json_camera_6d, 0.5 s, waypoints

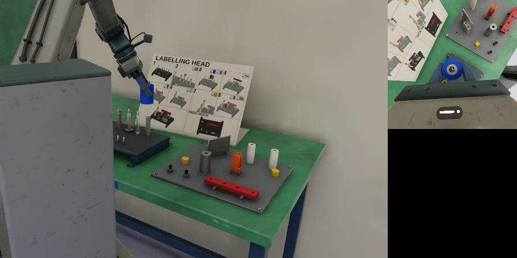R -148 -124 1146, 47 80 37, 11 36 -93, 44. Base. Camera 497, 5 -93 -36
{"arm": {"position": [-0.148, -0.124, 1.146], "rotation": [0.876, -0.475, -0.086, 0.106, 0.363, -0.926], "gripper": 0.044}, "base": [0.000, 0.000, 0.000]}

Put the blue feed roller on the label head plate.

{"arm": {"position": [-0.215, -0.121, 1.190], "rotation": [0.880, -0.449, -0.154, 0.023, 0.364, -0.931], "gripper": 0.033}, "base": [0.000, 0.000, 0.000]}
